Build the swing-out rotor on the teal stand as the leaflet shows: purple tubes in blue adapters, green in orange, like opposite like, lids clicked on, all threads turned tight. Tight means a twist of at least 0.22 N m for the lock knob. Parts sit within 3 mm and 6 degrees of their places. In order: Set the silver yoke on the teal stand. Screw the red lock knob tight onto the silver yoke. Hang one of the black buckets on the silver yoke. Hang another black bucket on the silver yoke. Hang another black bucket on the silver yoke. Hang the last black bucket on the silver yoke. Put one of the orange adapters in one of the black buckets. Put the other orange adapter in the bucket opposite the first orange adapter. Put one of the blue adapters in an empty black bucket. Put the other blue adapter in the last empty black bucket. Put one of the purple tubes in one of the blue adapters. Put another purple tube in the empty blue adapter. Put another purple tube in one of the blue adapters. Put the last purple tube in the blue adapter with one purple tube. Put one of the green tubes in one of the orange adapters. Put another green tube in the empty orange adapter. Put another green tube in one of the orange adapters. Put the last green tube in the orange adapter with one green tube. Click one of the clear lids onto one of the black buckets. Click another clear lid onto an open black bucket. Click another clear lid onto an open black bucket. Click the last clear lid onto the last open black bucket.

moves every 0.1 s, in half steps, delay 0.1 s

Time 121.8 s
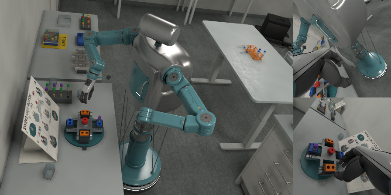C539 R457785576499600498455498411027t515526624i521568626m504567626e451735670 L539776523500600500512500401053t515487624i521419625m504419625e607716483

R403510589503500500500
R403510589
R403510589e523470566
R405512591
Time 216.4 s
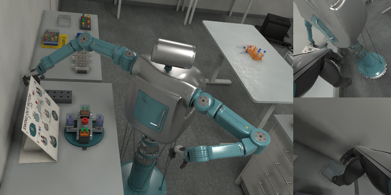C539 R367806615500600500401500514056t515511624i521582625m504583625e450718628 L588776471500600500554500416053t515487624i521419625m504419625e666716465

R498552499500502500500t500509500i500492500m500492500
R498548499t500512500i500488500m500488500
R498530499t500511500i500489500m500488500
R500512500t500504500i500498500m501500500
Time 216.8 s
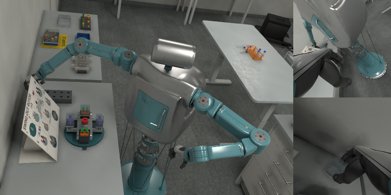C539 R366816615500600500401500515041t515518625i521574626m504574625e445722620 L588776471500600500554500416053t515487624i521419625m504419625e666716465

R500506500500500500500t501516497i499493498m500499499
Rt502527493i499486496m500495497
Rt503528492i499484496m500492497
Rt503529492i500481496m500490498
Rt503528492
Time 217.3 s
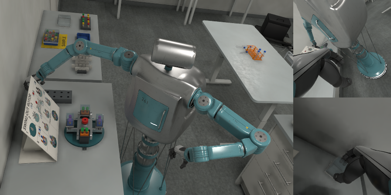C539 R366816615500600500401500515039t515520624i521574625m504574625e445722619 L588776471500600500554500416053t515487624i521419625m504419625e666716464

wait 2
R502478501
R506448499500498500500
R518414493500488500500
R537396485500476500500
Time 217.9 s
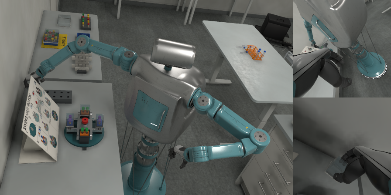C539 R367809615500600500401500514039t515520624i521574625m504575625e447719624 L588776471500600500554500416053t515487624i521419625m504419625e666716464

R564402473500458500500
R585422462500442500500e578476583 Le500500500
R597444456498432499500e573476566
R603460456500430497500e564482552
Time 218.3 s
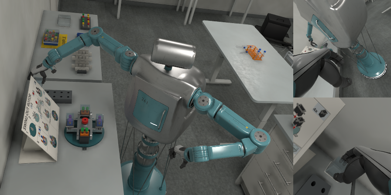C539 R383789607499600500403499475039t515520624i521574625m504575625e466713646 L588776471500600500554500416053t515487624i521419625m504419625e666716465

R604468454500430497500
R605470452498428499500
R607472446498428499500
R609472440500430497500e541508522
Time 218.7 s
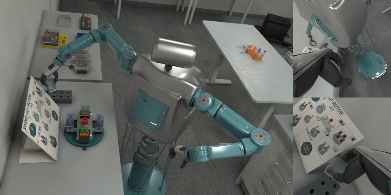C539 R405783598499600501428500431039t515520624i521574625m504575625e477711654 L588776471500600500554500416053t515487624i521419625m504419625e666715464

R607474431500432497500
R604478424498436499500
R600484416498442499500
R597488411500448497500e479504488
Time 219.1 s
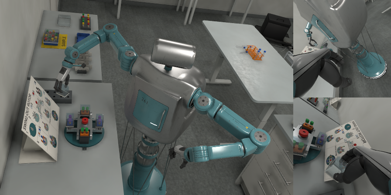C539 R426778582498600500465500406039t515520624i521574625m504575625e481711655 L588776471500600500554500416053t515487624i521419625m504419625e666716465

R590494403500456497500e463502482
R582496397500464497500e446500471
R576502392500470497500e432504460
R570506390498476499500
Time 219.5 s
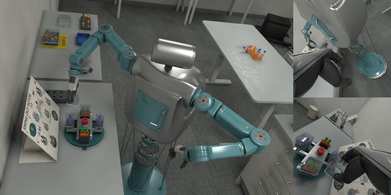C539 R442777564499600501489501401039t515520624i521574625m504575625e474712652 L588776471500600500554500416053t515487624i521419625m504419625e666716465

R567508387498480499500
R564506388498482499500
R563508389498482499500
R558508396498484499500
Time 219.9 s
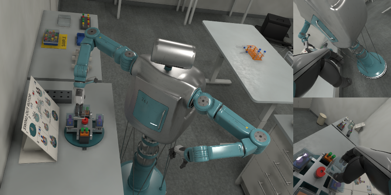C539 R456779541500600500504500400039t515520624i521574625m504575625e457714637 L588776471500600500554500416053t515487624i521419625m504419625e666716465

R544510420498488499500
R529514449500492500500
R514512478
R505508494
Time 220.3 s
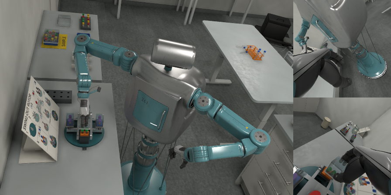C539 R464781526500600501513501401039t515520624i521574625m504575625e445717619 L588776471500600500554500416053t515487624i521419625m504419625e666716464

hold
R499502502
hold
hold
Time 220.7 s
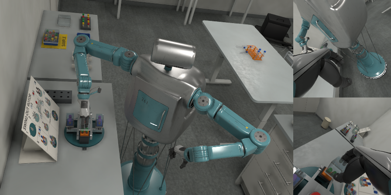C539 R464782526500600500512500401039t515520624i521574625m504575625e444717618 L588776471500600500554500416053t515487624i521419625m504419625e666716465

hold
R500504500497498500500
R501512498496498502500
R502526501
R502538501
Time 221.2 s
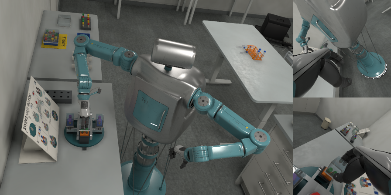C539 R465785526499600499513499401039t515520624i521574625m504575625e444718618 L588776471500600500554500416053t515487624i521419625m504419625e666716465

R500548500
R500554500
R500544500e494506488
R500530500e495502486
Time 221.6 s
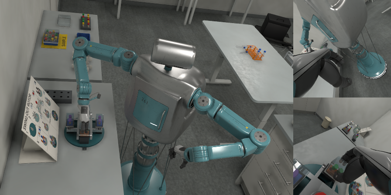C539 R465794526499600499513499401039t515520624i521574625m504575625e443720616 L588776471500600500554500416053t515487624i521419625m504419625e666716465

hold
R500504500
hold
Rt504528492m501489497
hold
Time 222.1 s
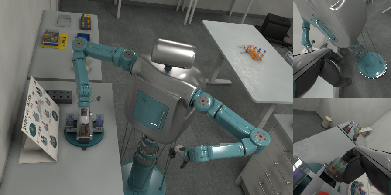C539 R464797526499600499513499401039t515520624i521574625m504575625e443720614 L588776471500600500554500416053t515487624i521419625m504419625e666716465

R500504500
R500512500
R502518501
R500524503
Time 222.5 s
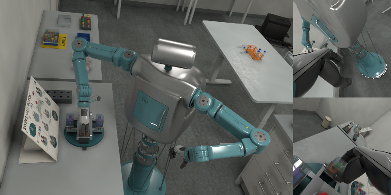C539 R465797525499600498513498401039t516520624i522574625m505574625e443721614 L588776471500600500554500416053t515487624i521419625m504419625e666716465

R499526502
Rt501529492m500491497
R499524504
hold
hold
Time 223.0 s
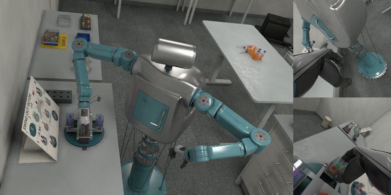C539 R465798525499600498513498401039t516519624i521573625m504573625e443721613 L588776471500600500554500416053t515487624i521419625m504419625e666716464

R498512503t501522495i499486497m500493499
R498502503t500508499i500495499m500498500
R499500502t500499500i500501500m500501500
R499502502t500499500
Rt500498500i500501500m500501500
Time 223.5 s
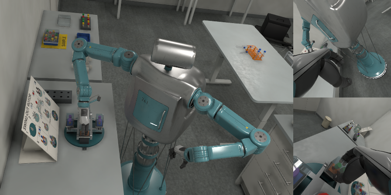C539 R465797525499600499513499401041t516518624i521574625m504575625e443721614 L588776471500600500554500416053t515487624i521419625m504419625e666716464

Rt500498500i500502500m500502500
Rt500496500i500505500m500505500
R500496500
R500478500m500503500
